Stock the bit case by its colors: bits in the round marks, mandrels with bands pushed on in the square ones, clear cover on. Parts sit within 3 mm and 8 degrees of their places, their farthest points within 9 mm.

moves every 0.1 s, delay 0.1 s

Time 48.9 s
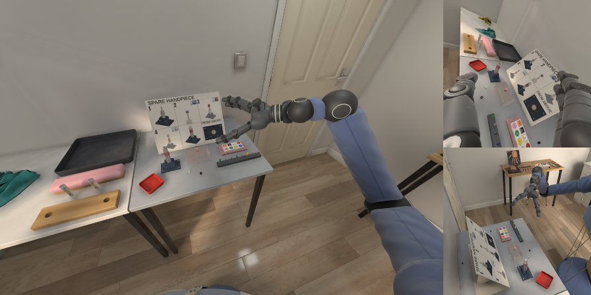C541 R506576377411530533518457589152t500408677i515590678m485590678e646626309

R499499499
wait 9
B504503503
B513511512
B524521523
B534531533
B540536538
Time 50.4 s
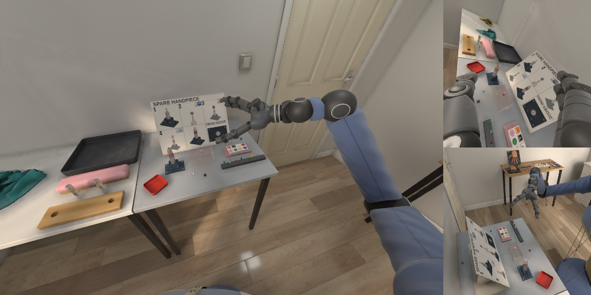C541 R505576378410530533518457588152t500408677i515590678m485590678e645626311

B541537539
B537533536
B530527529
B519517518
hold
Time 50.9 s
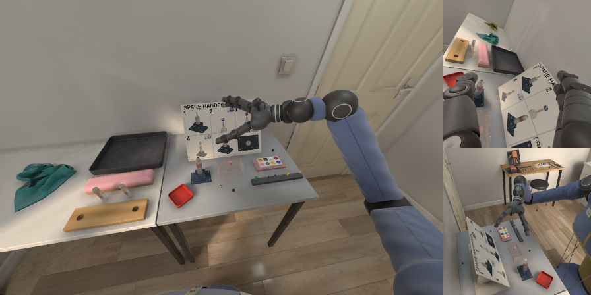C541 R506576376411530533518458589152t500408677i515590678m485590678e647625308

hold
hold
hold
hold
hold
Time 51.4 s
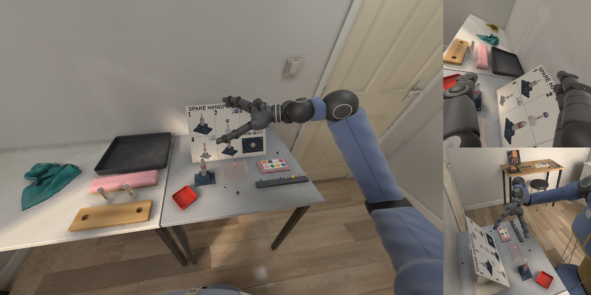C541 R506576377411530533518457589152t500408677i515590678m485590678e646626309

hold
hold
hold
hold
R508499501500499497500t500502500i500498500m500498500
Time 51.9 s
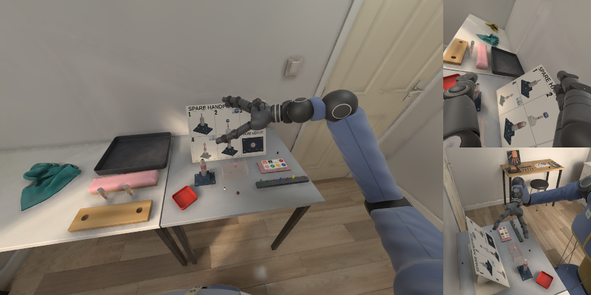C541 R506576377411530533518457589152t500408677i515590678m485590678e646626309

R519499503499498493500t500511500i500489500m500489500
R533504506498497489500t500512500i500488500m500488500
R541511507498497485500t500510499i500489499m500489499
R546517509497496483500t500508499i500490499m500490499e534455492
R547519509497496483500t500507500i500489500m500489500e542439486
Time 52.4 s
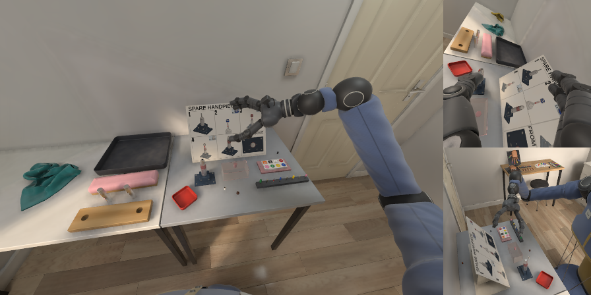C541 R519579379415543529509457590135t500420677i515577678m485577678e655615308

R547519510497496483500t500506500i500488500m500488500e544431482
R546519510498496484500t500506500i500488500m500488500e534439484
R544520512498497485500t500507500i500488500m500488500e525447487
R544521514498497485500t500508500i500488500m500488500e516459492
R543521515498497486500t500509500i500488500m500488500e511463495
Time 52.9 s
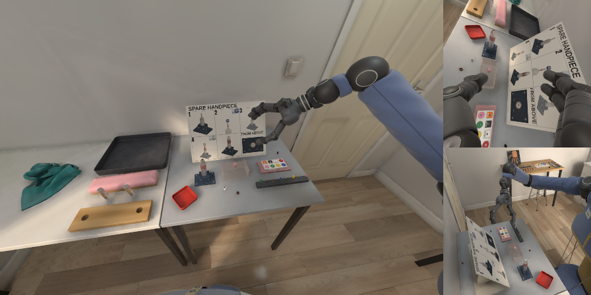C541 R544590384428566520491462592107t500431677i515560678m485560678e672584301

R542522516498497487500t500509500i500488497m500488497e510457496
R542523518498498487500t500509500i500488491m500488491e510454494
R542523519498498487500t500509500i500487485m500487485e506454496
R541524520499498488500t500509500i500488486m500488486e503459500
R541524522499498488500t500511496i500489491m500489491e501460502
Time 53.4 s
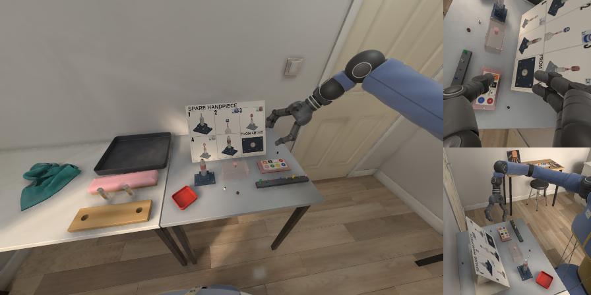C541 R567603393444581514478470593073t500444677i515539669m485539669e677563299

R540527522499498488500t500512490i500490496m500490496e496460505
R540529523498497486500t500512486i500491499m500491499e491461512
R535528523498497485500t500512486i500489499m500489499e483456519
R527533521498496482500t500510491i500495500m500495500e476456526
R513531515498496481500t500508496i500495500m500495500e469458532
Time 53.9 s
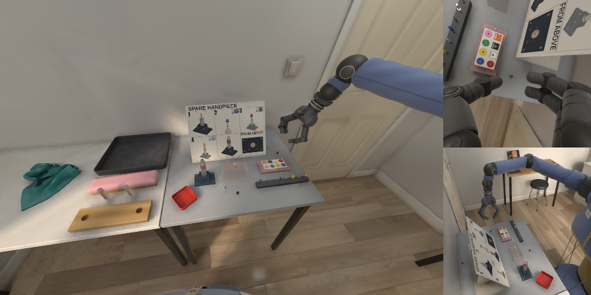C541 R589619404461592507468479592038t500463663i515524660m485524660e674541303

R497527508498496480500t500506499i500497500m500497500e462460537
R484527502498496480500t500505500e457466540
R477528499498496481500t500508500e455478541
R479527498499497486500e465494533
R486523498499498491500t500505500e478504522
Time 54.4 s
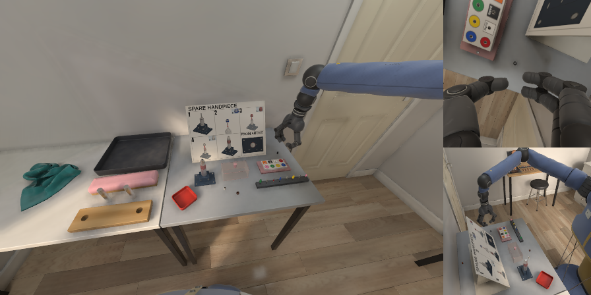C541 R589635409492600501457496590022t500474659i515518660m485518660e655522321

R494514498t500500499i500499500m500499500
Rt500501499i500497499m500497499
R498500499t500499500i500499500m500499500
Rt500503499i500499499m500499499
Rt500502500i500501500m500501500
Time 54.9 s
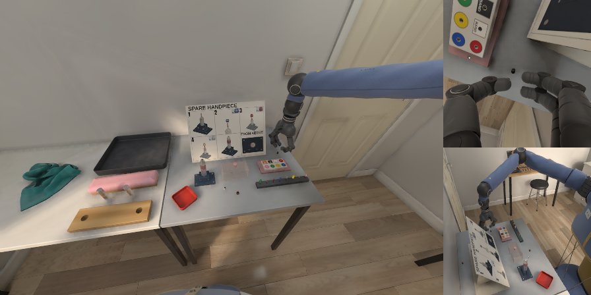C541 R586642408500600500455500589016t500478658i515517660m485517660e649523327

hold
R499498498t500501501
R498497498
hold
hold
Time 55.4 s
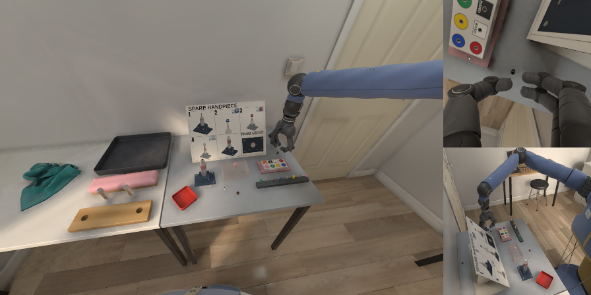C541 R586641408500600500455500589015t500480658i515517659m485517659e649523327

hold
hold
R500499496
R500500494
R500501494500499500500
R499502495
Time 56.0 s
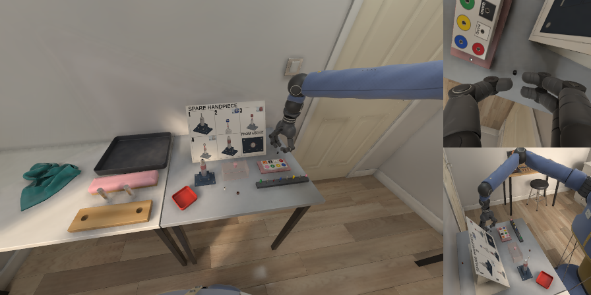C541 R586642407500600500455500589014t500481659i515517659m485517659e650523326

R499503496
R499504497
R500505498
R500505498
R499504499
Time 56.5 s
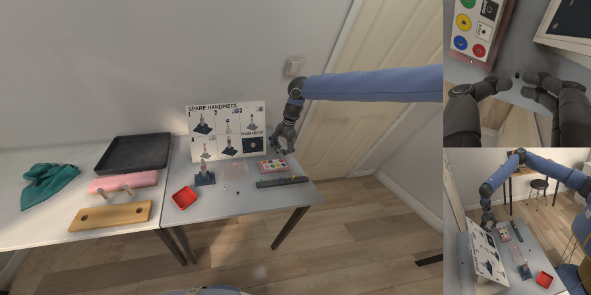C541 R586645405500600499454500589014t500481659i515517659m485517659e651525326

R499504499
R499504499
R499504499
R499504499
R499504499
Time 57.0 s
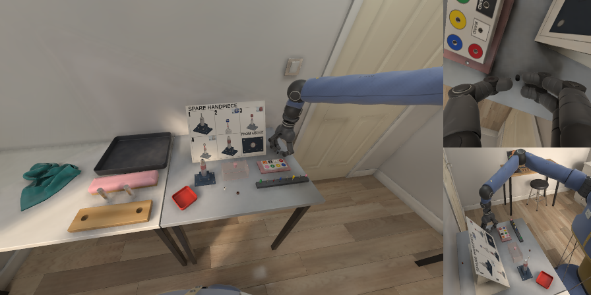C541 R586648405500600499454500589014t500481659i515517659m485517659e651527326

R499504499
R499503499
R499502499
R499501500
R499498499m500501501
R499498499i500501501
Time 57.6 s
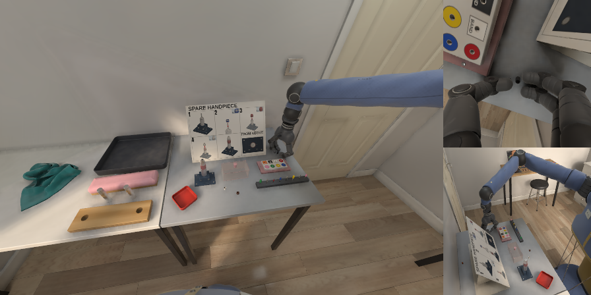C541 R586650406500600499454500589014t500481658i515517659m485517659e651528327

hold
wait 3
R499499501t500505500i500495500m500495500
R498499503
Rt500505500i500495500m500495500
Rt500504500i500495500m500495500
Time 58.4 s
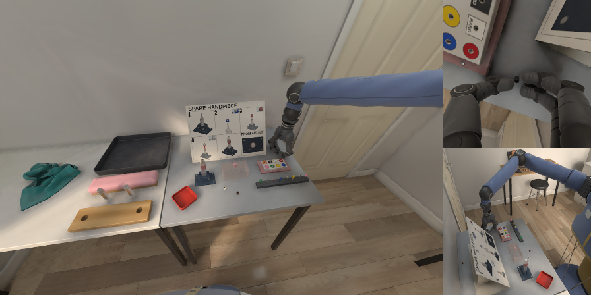C541 R586650406500600500454500589008t500484659i515515660m485514660e651528327

Rt500503500i500495500m500495500
Rt500503500i500495500m500495500
Rt500500499i500500499m500501500
Rt500500499i500500499m500501500
hold
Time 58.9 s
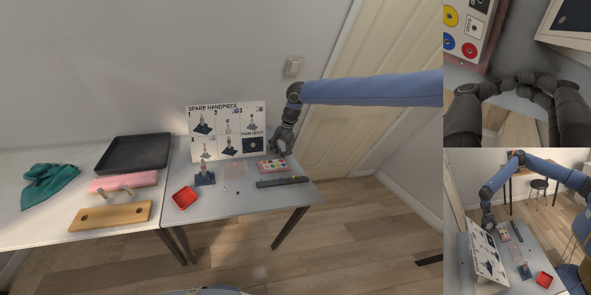C541 R586649406500600500454500589000t500487659i515510660m485509660e651528327

Rt500502500i500498500m500499500
R499497499t500503499i500497499m500498499
R500491497
R501484492i500497499
R504480479501499500500e510485486
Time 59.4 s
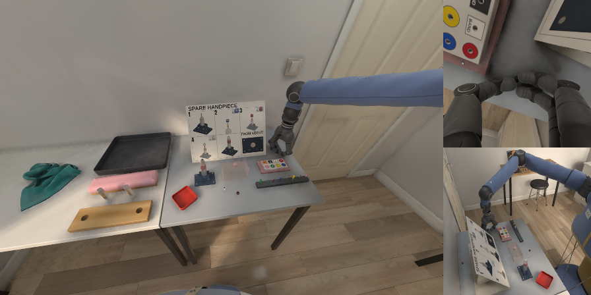C541 R586649406500600500454500589000t500488658i515511660m485508659e651528327

R507480466500498499500e515476478
R509481457500498500500e520480473
R509483454499497500500e525489470
R511486452499497500500e526496469
R511488452499498500500e526499468
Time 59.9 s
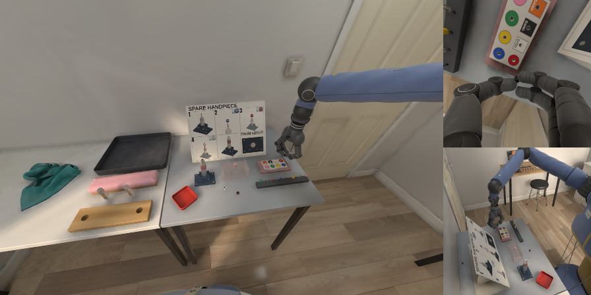C541 R590640389500600501451499587000t500488658i515510660m485508659e660519315

R510490454499498500500e524500469
R509491457499498500500e523503470
R508493462499498500500e519504474
R506496469499498500500e515504479
R504500477e510504486
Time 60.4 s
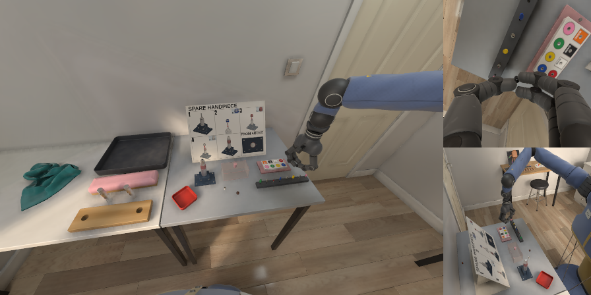C541 R595635367500600501448499585000t500488658i515510660m485508659e672518298

R502503484
R501502492
hold
hold
hold
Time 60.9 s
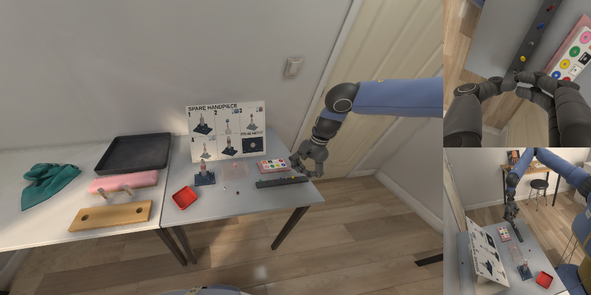C541 R596636360500600500447500585000t500488658i515510660m485508659e675519294

R498499497501500502500
R498499496502500503500
R499500496503500504500
R498501497504500505500
R498504497503500504500
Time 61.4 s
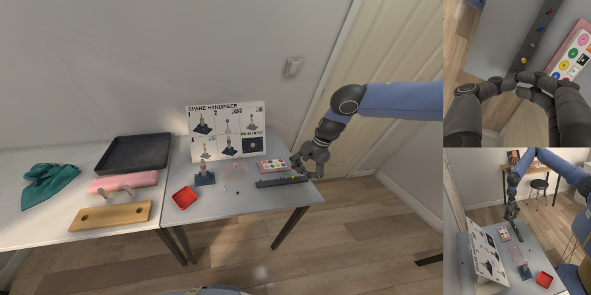C541 R596637359495600503447495585000t500488658i515510660m485508659e678521290

R499505497
R498503499
hold
hold
hold
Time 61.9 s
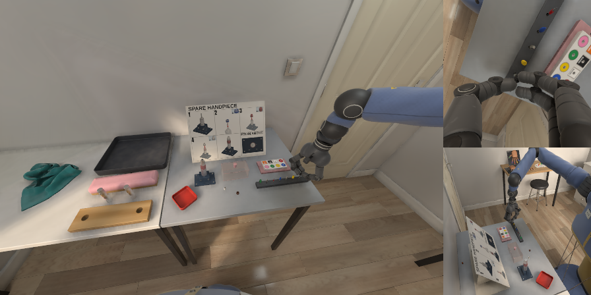C541 R595639358493600505447492584000t500488658i515510660m485508659e680524287

R500499499
hold
R499500500
R499501500
R499503499i500496498
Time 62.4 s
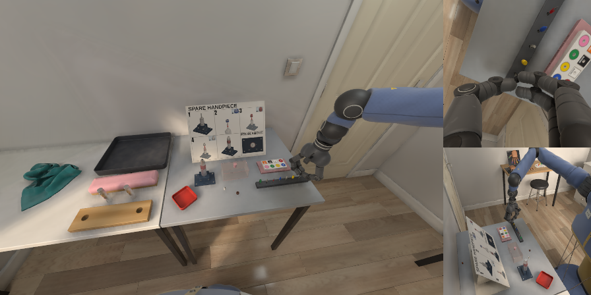C541 R595639358493600505447492584000t500488658i515510660m485508659e680525287

R499503499
R499504499
R499504499
R499504499
R499503499
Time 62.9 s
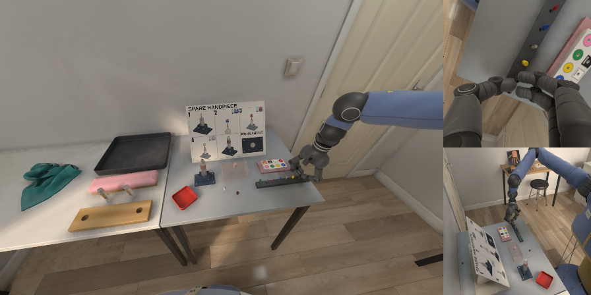C541 R595641358493600505447492584000t500488658i515510660m485508659e680526288

R499502499
R499501499
R499498499
hold
hold
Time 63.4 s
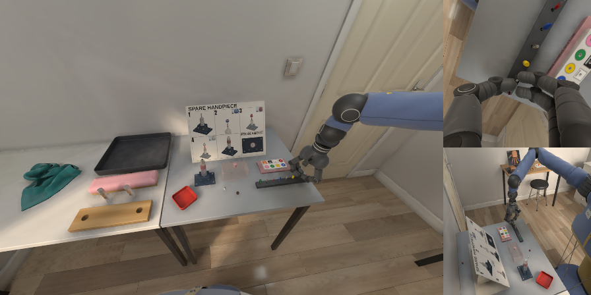C541 R596642358493600505447492584000t500488658i515510660m485508659e680526288

hold
hold
hold
Rt500501500i500498499
Rt500501500i500499500
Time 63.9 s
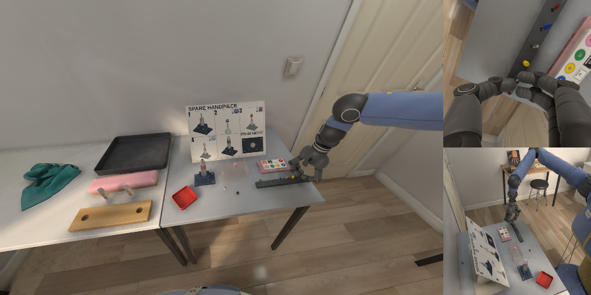C541 R596642358493600505447492584000t500488658i515510660m485508659e680526288

Rt500499500i500501500m500501500
Rt500497500i500503500m500503500
Rt500496500i500504500m500505500
Rt500493501i500507500m500508501
Rt500495500m500507501
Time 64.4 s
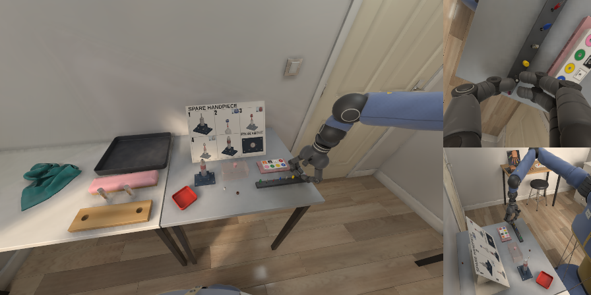C541 R596642358493600505447492584005t500484658i515513660m485511659e680526288

Rt500497500m500505501
Ri500501500
hold
Rm500501500
hold
R499497499
R499492499
R498489500
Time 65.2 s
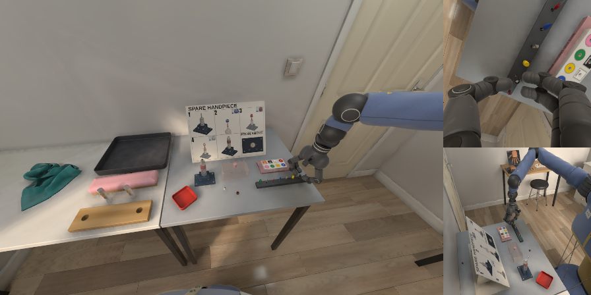C541 R596642358493600505447492584015t500480659i515518660m485518660e680526288

R496488500499500499500
R494490502498500498500
R490493504497500496500
R489497505497499494500
R491501503498499495500
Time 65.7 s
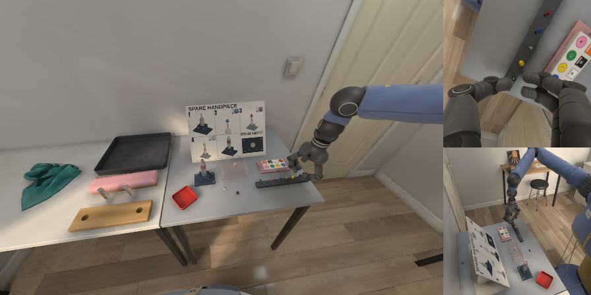C541 R594638359495600503447495585015t500480659i515518660m485518660e677523292

R495503501499500497500
R498503499
R499502499
R499503499
R499504499
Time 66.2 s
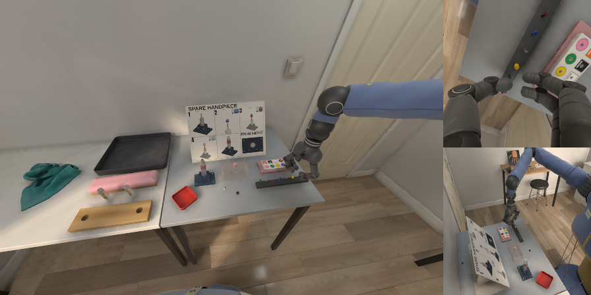C541 R592639360500600500446500584015t500481658i515518660m485518660e673521299

R499504500
R499504500
Rt500498503
Rt500498504
hold
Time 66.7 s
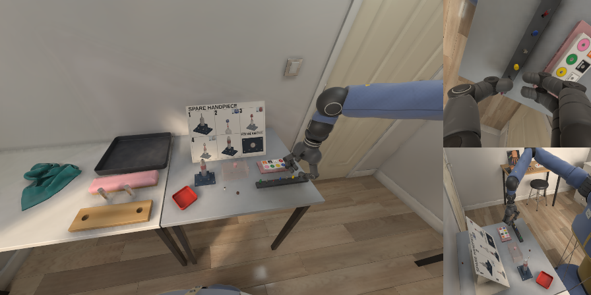C541 R592640361501600500446500584014t500481656i515518660m485518660e673522299

hold
R497495499500496501500t500498505
R493487498500491500500t500497505e499491498
R485485496500479500500e493487504
R478485494500467499500t500501498e489487510
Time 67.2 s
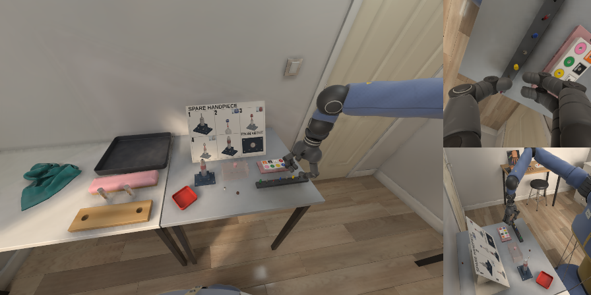C541 R590637360500600499442501581016t500479661i515518660m485518660e672520299

R474488493499462499500e486489515
R473492493498461499500e484490517
R473494494498460499500e483491518
R474495494498461500500e482491517
R474495494498461500500e483491516
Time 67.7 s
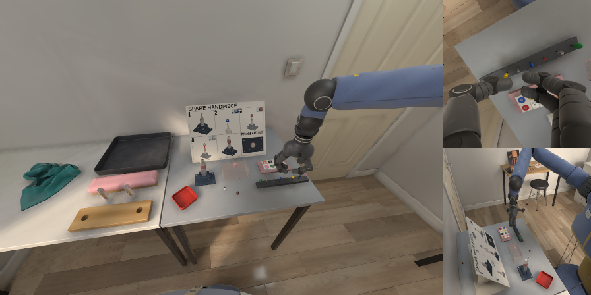C541 R578632358503600499404503528015t500480659i515518660m485518660e663512308

R474496493498461500500e481492517
R473496493498461500500e481493517
R474496494498461500500e480494517
R474497494497460500500e480493517
R474497494497461500500e479492516
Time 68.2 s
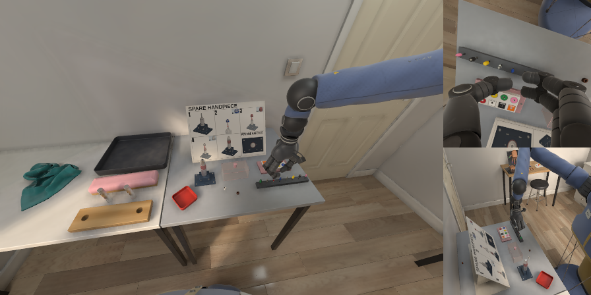C541 R565631355505600498409503458015t500480659i515518660m485518660e653507317

R474497494497461500500e478493516
R473497493497461500500e478494516
R473497493496461501500e478493515
R473498493496461501500
R474498494496461501500
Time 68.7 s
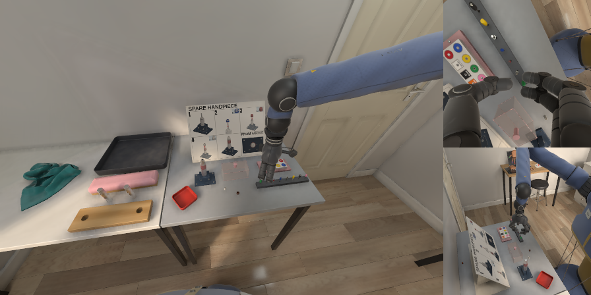C541 R552630352507600496459499409015t500480659i515518660m485518660e640502326

R474498494496461500500
R474498494496461501500e474492513
R473499493496461501500
R474499493496461501500
R474500494496461501500
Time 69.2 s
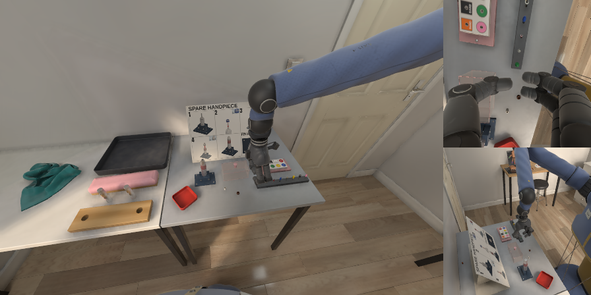C541 R538630349509599495529492405015t500480659i515518660m485518660e625497335

R474500494495461501500e474496512
R474501494495461501500e472495511
R473502493495461501500e472497512
R474503493494461502500e473498511
R474505494494461502500
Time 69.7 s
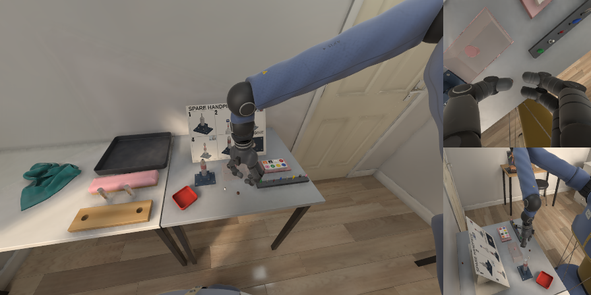C541 R525631346512599494584487448015t500480659i515518660m485518660e610495342

R474506494494461502500
R474510494494462502500
R476514494495464502500e470506511
R482517495496473501500
R488517497498484501500
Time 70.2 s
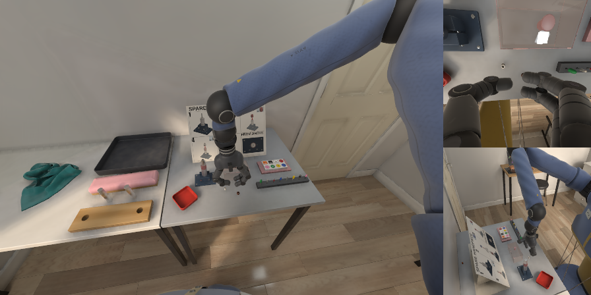C541 R512636344514599493598488516015t500480659i515518660m485518660e593496348

R495511498499493501500
hold
hold
hold
R498499499
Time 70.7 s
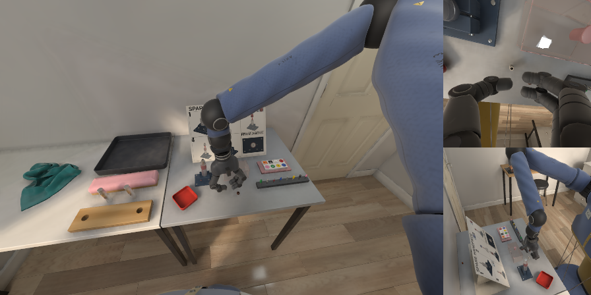C541 R510641343514599492595489530015t500480659i515518660m485518660e589498350

R496499501
R495500502
R494501502
R495502501
R495503501
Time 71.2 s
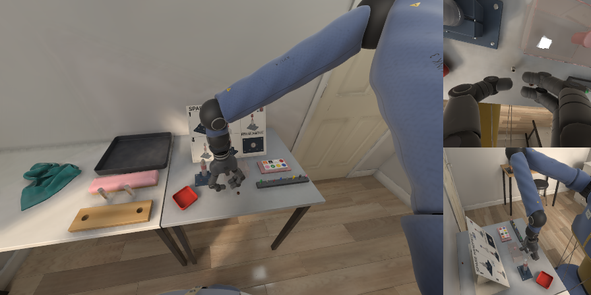C541 R508641344514599492595489530015t500480659i515518660m485518660e588499351

R496503501
R497504500
R498505500
R499505499
R499505499
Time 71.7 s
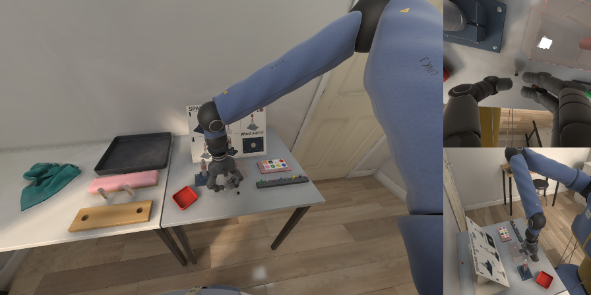C541 R507644345514599492595489530015t500480659i515518660m485518660e586501352

R499505499
R499505499
R499504499
R499505499
R499505499
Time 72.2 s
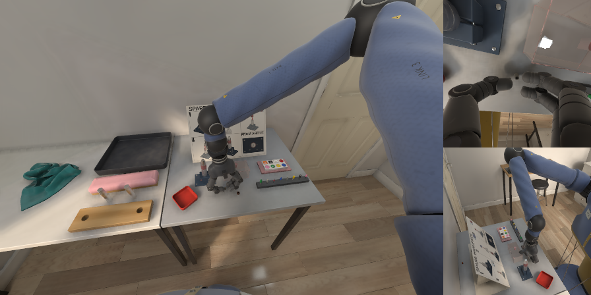C541 R507647345514599492595489530015t500480659i515518660m485518660e585503353

R499505499
R499504499
R499502499
R499499499
hold
hold
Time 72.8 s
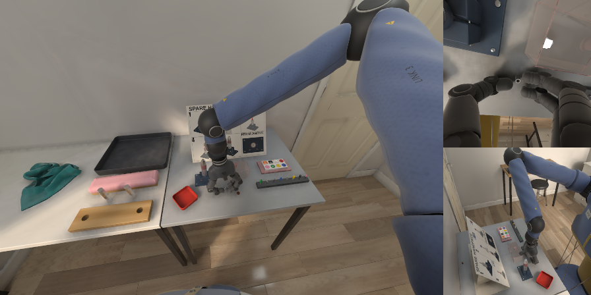C541 R507649345514599492595489530015t500481659i515518660m485518660e585505354

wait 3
R500499500t500503500i500497500m500497500
R500499501t500505500i500495500m500495500
Ri500495500
Rt500504500i500495500m500495500
Rt500503500i500495500m500495500
Rt500504500i500495500m500495500
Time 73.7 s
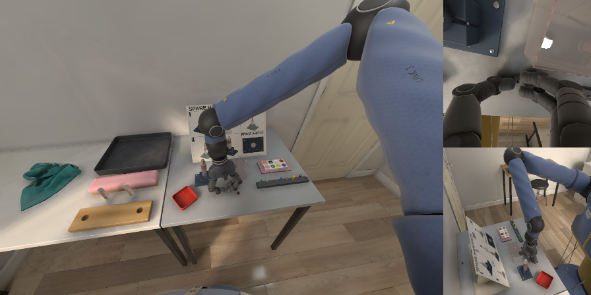C541 R507649345514599492595489530005t500486659i515513660m485513660e585505354

Rt500501500i500498500m500495500
Rt500500499i500499499m500500499
Rt500500498
Rt500503499i500497499m500500499
R499497499t500503499i500497499
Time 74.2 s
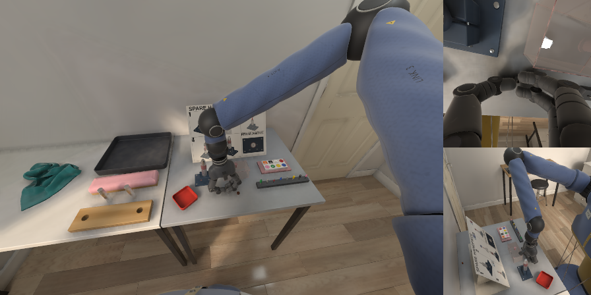C541 R507649345514599492595489530000t500487659i515510660m485509659e585505354

R501490499500501500500t500503499m500498500
R504481500500504500500i500496498
R512477501500511500500
R521477502500518499500
R527480503500522499500
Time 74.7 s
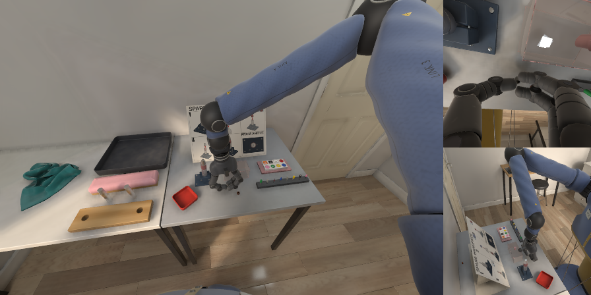C541 R509643345513599492597489523000t500488659i515510661m485507659e591502351

R529484503500524500500
R529488503500525500500e543500484
R529490503500525499500e540500484
R528490503500524499500e541501483
R529491503500524500500e541503481
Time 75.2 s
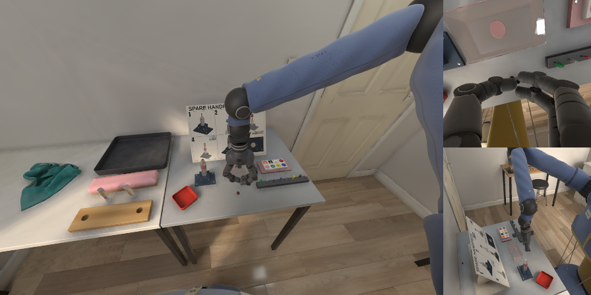C541 R524635347508599487597489481000t500488658i515510660m485507659e611500343

R530492503500524500500e542506480
R530494502500524499500e540509481
R529495502500524499500e538509480
R529496503500525499500t500503499e537508478
R528499503500524499500e538509478
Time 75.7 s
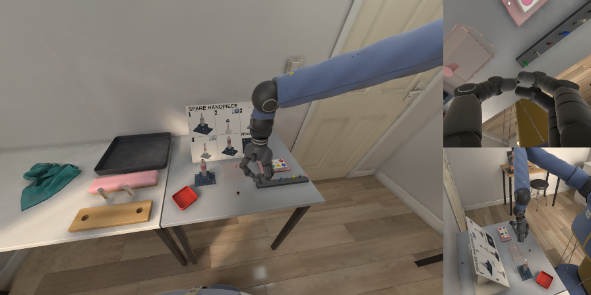C541 R540632348502599484580489441000t500488658i515510660m485507659e632502332

R527503502500522499500e533513481
R520507501500517499500i500496498e525514487
R512510500500511500500t500502499e516513492
R504507500t500501499i500497498
hold
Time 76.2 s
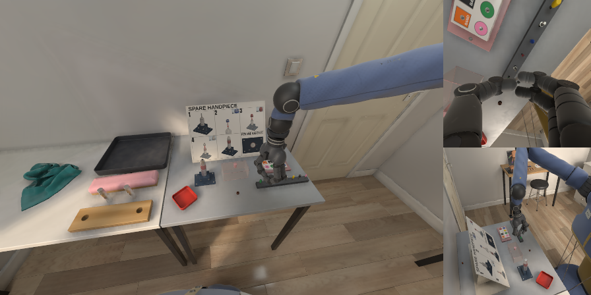C541 R552635349497599484555489417000t500488659i515510660m485507659e646508324

hold
Ri500497499
hold
R500499501502499498500
R500499502503497496500
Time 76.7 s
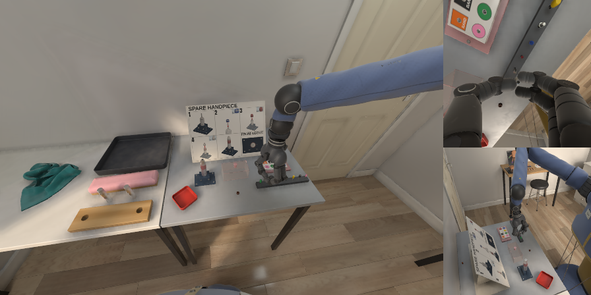C541 R552635350497599484554489417000t500488659i515510660m485507659e647508324

R500500502504496495500
R499501502504496495500
R500504501503497496500
R500505500502498498500
R500504499501499499500
